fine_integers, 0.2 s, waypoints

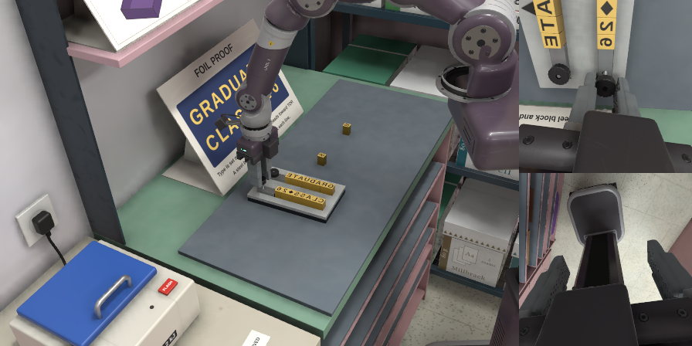R 236 -98 1153, 0 0 -100, 0 -100 0, 94. L 184 597 931, 0 0 -100, -81 59 0, 24. Base. Camera -892 524 1783, 79 6 -61, 2 -100 -7
23643,-9755,115271,31395,2,-24,9400,18435,59736,93091,14216,-27973,-37,2352,0,0,0

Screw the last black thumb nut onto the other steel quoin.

23646,-9747,115273,31402,1,-16,9400,18370,59602,92782,14215,-27973,-41,0,4,-1,3
